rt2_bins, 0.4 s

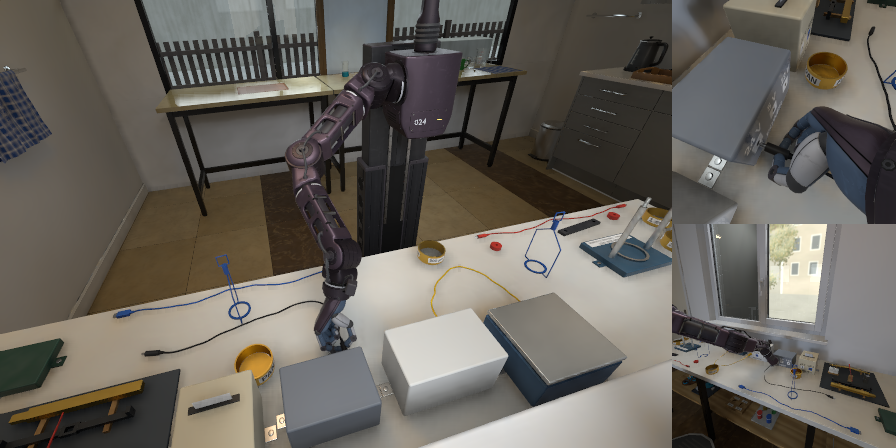R 574 -406 33, 53 34 -78, -1 -91 -41, 3, tips 16 25 91, 16 45 92, 6 37 55, -8 35 49, -18 34 44. Base. Camera 925 -493 616, -79 19 -58, 26 96 -4

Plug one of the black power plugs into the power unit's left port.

0 133 128 128 128 128 131 255 128 128 128 128 128 128 128 128 128 128 128 128 128 128 128 128 128 128
